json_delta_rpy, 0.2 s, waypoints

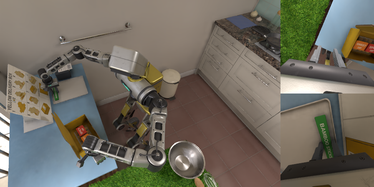R 484 -491 19, 0 0 -100, 98 -22 0, 28. L 445 217 153, 0 0 -100, 2 -100 0, 38. Base. Camera 438 531 1057, -38 -46 -80, -80 61 3

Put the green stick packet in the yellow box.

{"right": {"position": {"x": 0.1, "y": 0.1, "z": 2.6}, "rotation": {"roll": 0.0, "pitch": -0.1, "yaw": 0.1}, "grip": 0.23}}
